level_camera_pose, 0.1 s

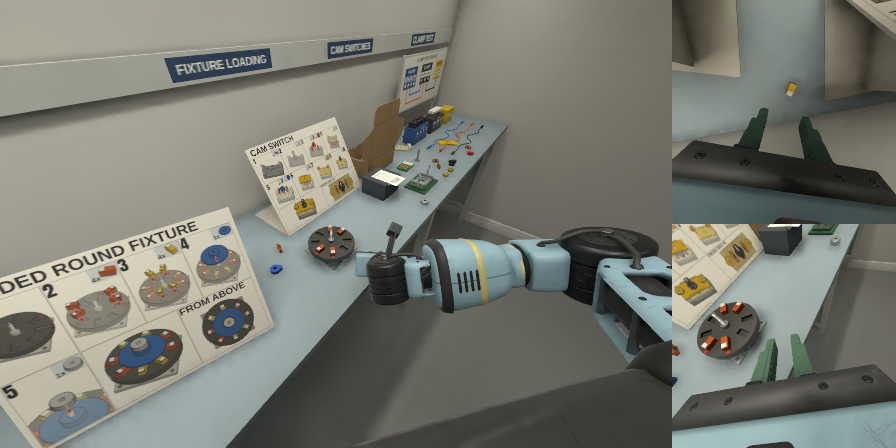R 106 479 444, 6 58 81, 100 0 -8, 20. L -684 456 207, -9 100 2, -89 -7 -45, 44. Base. Head -12 40. Camera 573, 0 64 77, 100 0 0
R526620361506558581600500492020 L329614302491600502411493455044 B500500500 E500500

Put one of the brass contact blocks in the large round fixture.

L328624299491600501409492458044
